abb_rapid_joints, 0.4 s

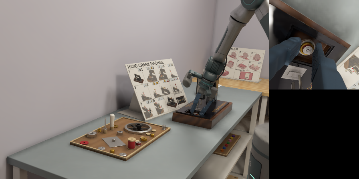R joints 57 34 118 39 19 4, 360 -422 62, 30 -8 -95, 94 -12 30, 27. Torso joints 167. Base. Camera 498 1157 521, 10 -97 -23, -99 -11 5
MoveAbsJ [57.4,33.7,117.5,38.8,19.1,4.4], vmax, fine, tool0;
g_MoveTo 27.2;
Set_torso [167.1];
Set_base [0.0,0.0,0.0];

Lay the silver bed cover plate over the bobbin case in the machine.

MoveAbsJ [57.4,32.6,117.3,36.6,20.1,6.8], vmax, fine, tool0;
